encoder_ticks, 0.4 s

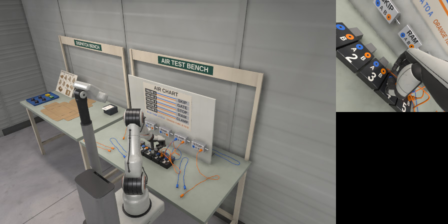R joints -38 21 118 -76 28 79, 560 293 906, 3 -14 -99, 99 17 0, 14, tips 24 42 154, 24 92 156, 9 61 105, -14 57 94, -31 56 84. Torso joints 547. Base. Camera -537 -763 2063, 67 57 -46, 64 -77 -2
1615,2290,3391,1187,2371,2941,14,24,42,154,24,92,156,9,61,105,-14,57,94,-31,56,84,547,0,0,2048

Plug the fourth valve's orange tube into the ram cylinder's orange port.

1616,2290,3391,1188,2371,2941,8,25,46,154,25,87,156,9,62,105,-14,57,94,-30,56,84,547,0,0,2048
